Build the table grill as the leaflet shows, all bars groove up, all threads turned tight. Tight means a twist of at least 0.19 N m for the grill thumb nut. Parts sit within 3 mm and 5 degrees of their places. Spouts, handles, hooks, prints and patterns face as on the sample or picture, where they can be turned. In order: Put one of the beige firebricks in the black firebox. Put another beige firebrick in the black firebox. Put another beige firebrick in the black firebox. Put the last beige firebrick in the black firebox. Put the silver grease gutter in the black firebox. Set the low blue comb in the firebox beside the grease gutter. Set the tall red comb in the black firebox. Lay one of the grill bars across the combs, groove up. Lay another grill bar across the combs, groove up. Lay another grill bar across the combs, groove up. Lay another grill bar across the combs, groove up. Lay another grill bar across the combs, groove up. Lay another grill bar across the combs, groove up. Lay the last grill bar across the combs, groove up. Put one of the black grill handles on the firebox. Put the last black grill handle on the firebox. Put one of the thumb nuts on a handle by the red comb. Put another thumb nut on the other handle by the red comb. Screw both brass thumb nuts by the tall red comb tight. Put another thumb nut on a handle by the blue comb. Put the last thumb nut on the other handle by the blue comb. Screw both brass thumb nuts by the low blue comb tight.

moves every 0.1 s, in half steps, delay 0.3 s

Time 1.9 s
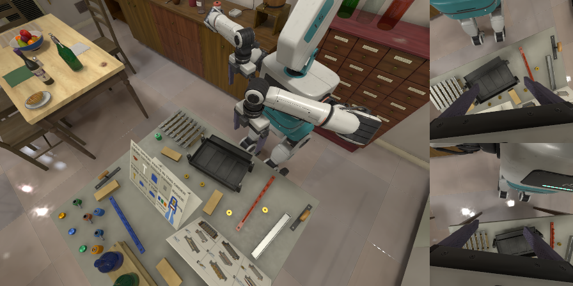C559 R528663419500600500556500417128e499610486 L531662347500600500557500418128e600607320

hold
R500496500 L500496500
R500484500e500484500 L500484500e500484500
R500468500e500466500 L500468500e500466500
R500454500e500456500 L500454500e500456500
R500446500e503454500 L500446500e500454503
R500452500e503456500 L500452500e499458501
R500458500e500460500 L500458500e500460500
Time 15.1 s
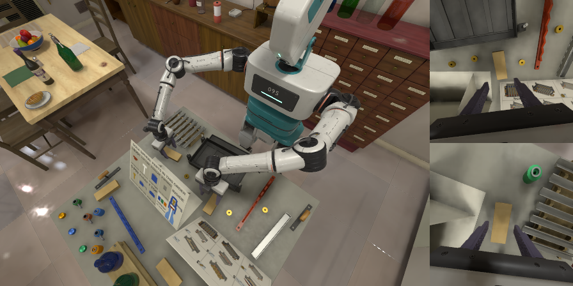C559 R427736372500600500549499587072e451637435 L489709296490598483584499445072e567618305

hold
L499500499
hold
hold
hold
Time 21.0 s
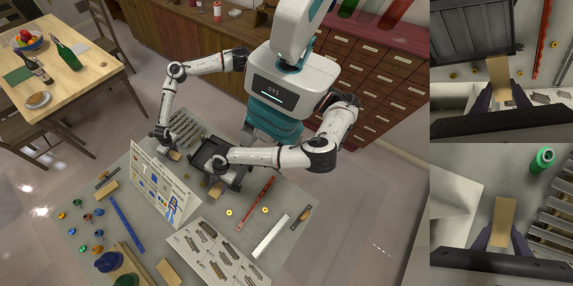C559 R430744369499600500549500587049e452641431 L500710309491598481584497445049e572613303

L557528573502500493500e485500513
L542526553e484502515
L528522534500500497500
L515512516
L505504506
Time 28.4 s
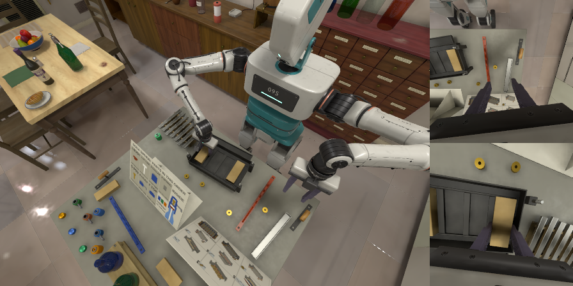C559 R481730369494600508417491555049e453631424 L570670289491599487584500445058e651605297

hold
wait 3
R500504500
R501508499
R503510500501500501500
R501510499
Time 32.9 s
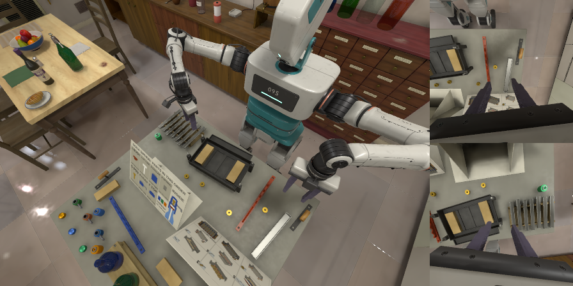C559 R466677382499600499449501586058e455615456 L570670289491599487584500445058e651605297

hold
hold
R506516495500496500503
R512536487500490500500
R520558480500482500500
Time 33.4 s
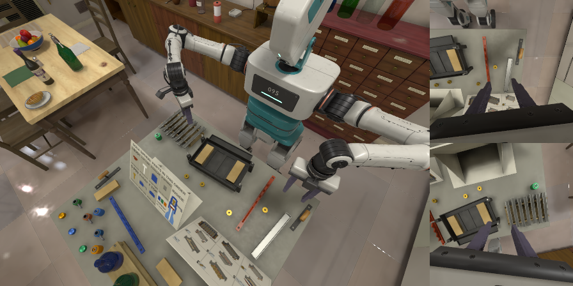C559 R463671384499600500455500589058e456614459 L570670289491599487584500445058e651605297

R526574475500478500500e492512473
R529584472500476500500e491514465
R530588471500474500500e491516460
R530588471500472500500
R530588471500472500500
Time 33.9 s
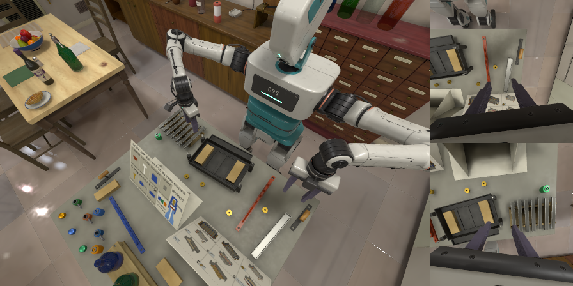C559 R468685380499600500443499582061e454616454 L570670289491599487584500445058e651605297

R530588471499474499500
R530588471499474499500
R527582473500476500500
R521574479499482501500e501524456
R512558487497490500500
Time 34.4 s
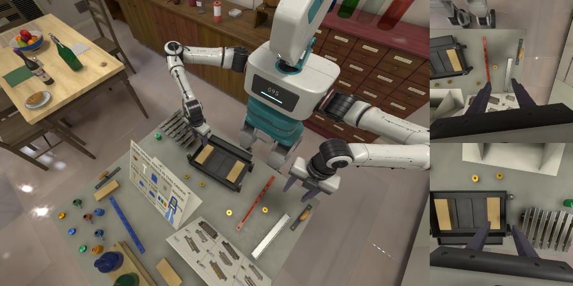C559 R476709371500600501424499565061e452623441 L570670289491599487584500445058e651605297

R506542495499496499500
R501522499500498500500
hold
hold
hold
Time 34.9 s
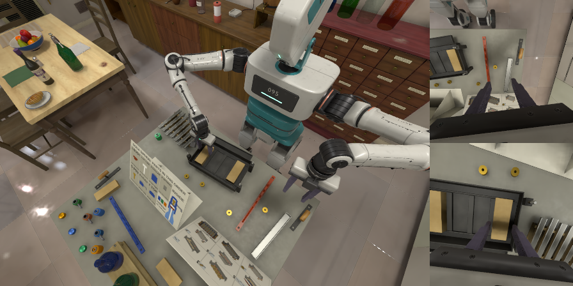C559 R481726368500600501417499555061e452630431 L570670289491599487584500445058e651605297

hold
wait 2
R500512497499500499500
R502524496
R501528499499500499500
R500522500
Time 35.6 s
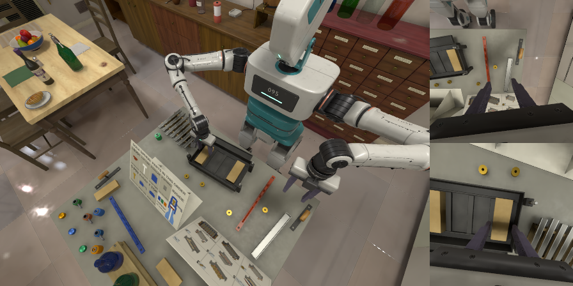C559 R481726367499600500417499555061e452630430 L570670289491599487584500445058e651605297

R500512500
hold
hold
R500500500500500500460
R500500500500500500460
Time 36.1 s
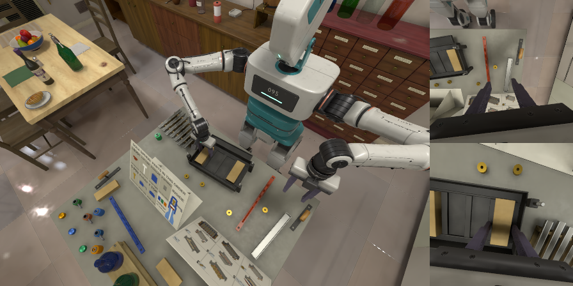C559 R481731367500600500417501555061e452633430 L570670289491599487584500445058e651605297

R500500500500500500460
hold
R500500500500500500460
R500500500500500500490
R500500500500500500490
R500500500500500500490
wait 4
R500482500
R500464500501500501500
R501450501504500504500
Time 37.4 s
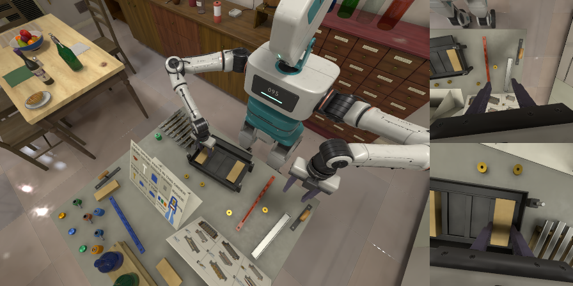C559 R481731367500600500417500555049e452633430 L570670289491599487584500445058e651605297

R501450504508500506500
R502476506511500509500
R501506504511500509500
R501528504507500505500
R501532501
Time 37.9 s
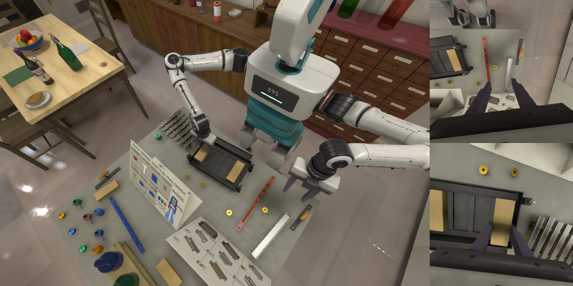C559 R481722368497600504417495555049e452629429 L570670289491599487584500445058e651605297

R500520500e500502494
hold
hold
hold
hold
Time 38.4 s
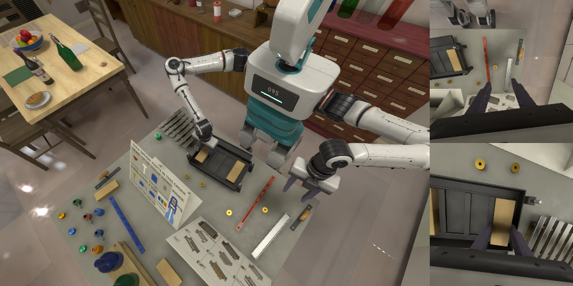C559 R481728368494599508417490555049e453630424 L570669289491599487584500445058e651605297

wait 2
R500504500
R500508500
R500512500
R500512500
R502510496
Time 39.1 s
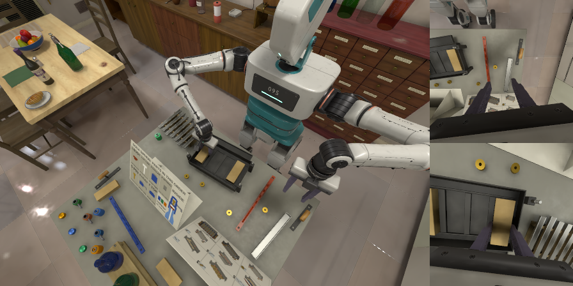C559 R481728368494599508417491555049e453630424 L570670289491599487584500445058e651605296

R502506493
R500506494495500497500
R500510500488500492500
R499508501488500492500
R497506503492500494500
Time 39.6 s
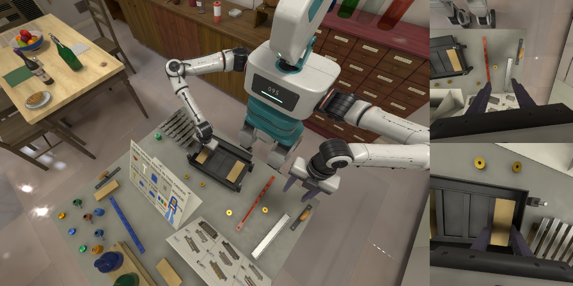C559 R481731368494599508417490555049e454632422 L570670289491599487584500445058e651605296

hold
hold
R500500500500500500500
hold
R500502500500500500510
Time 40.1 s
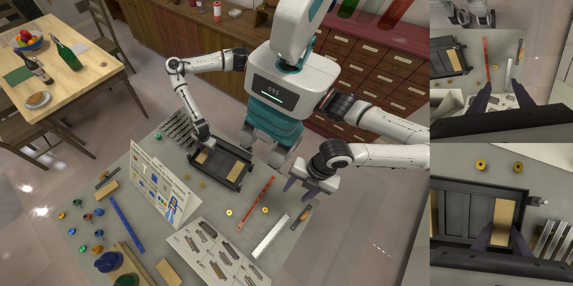C559 R481733368500600500417500555049e452634430 L570670289491599487584500445058e651605296

R500500500500500500509
hold
hold
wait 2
R501498501
R501484501
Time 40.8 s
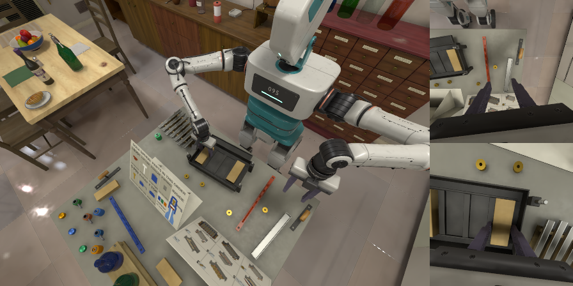C559 R481733368500600500417500555058e452634430 L570670289491599487584500445058e651605296

R500464500
R499446501500502500500
R496434504500504500500
R488426511500510500500
R482420516500516500500e502460536
R476418524501520499500
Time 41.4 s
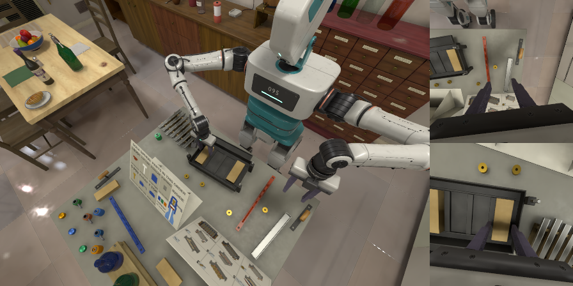C559 R481726368500600499417500556058e452631432 L570670289491599487584500445058e651605296

R470414529503524500500
R467412529503528500500
R467412529500528500500
R467412529500528500500
R467412529501526499500e512470540
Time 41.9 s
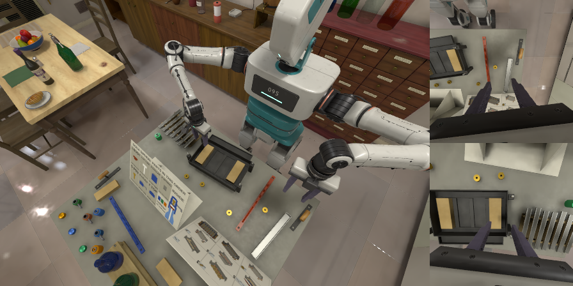C559 R475704373500600499427500568058e452621443 L570670289491599487584500445058e651605297

R469416528501526499500e511476530
R472424525501524501500e510482526
R478442520501518501500
R485460513503512500500
R493480507501506499500
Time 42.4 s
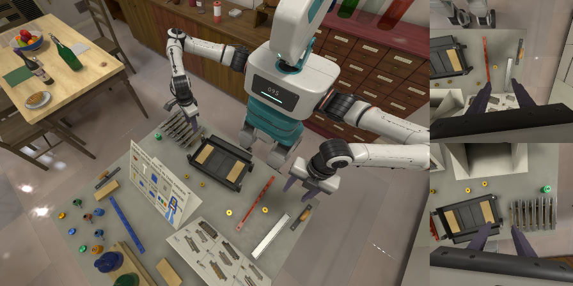C559 R467680381500600499447501585058e455615456 L570670289491599487584500445058e651605297

R499494501500502500500
hold
hold
hold
B498500504
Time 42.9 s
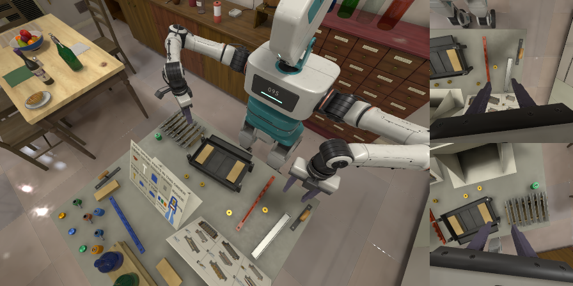C559 R463671384500600500456500590058e456613459 L570670289491599487584500445058e651605297

B496500511
B493500519
B489500527
R500500497 B486500535
L503500500 B484499542
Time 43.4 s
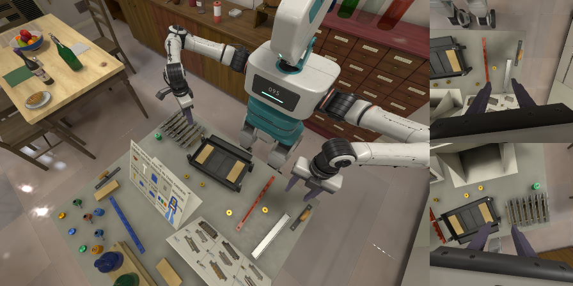C559 R465671383500600500454500589058e456613457 L573670290492599487585500447058e653605298

B481499549
B479499555
B477499561
B474498566
R502500499 L501500502 B472498570
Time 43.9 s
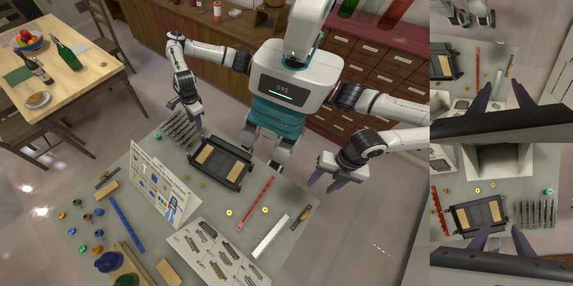C559 R475671371500600500441500580058e455613445 L597670297494599486592500461058e673605315

B471498574
B470498578
B469498580
L500498500 B469497582
B469497583
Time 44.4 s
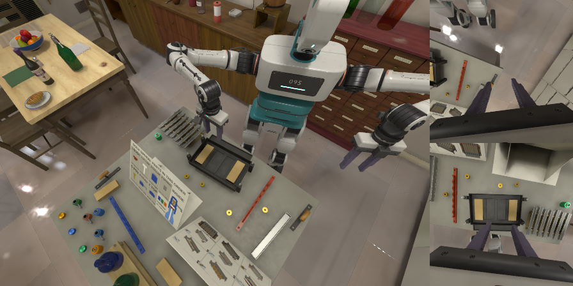C559 R498671357500600500422500562058e459613423 L635670317497599484599500486058e703605353

B468498583
L500500500 B468498582
B469498580
B470497578
B471498576
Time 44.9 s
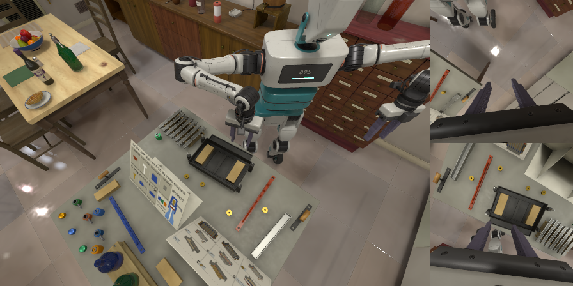C559 R528671348500600500406500535058e470613399 L671670352502599484599500517058e724605408

B472498572
B474499568
B476499563
B478499557
B480499551
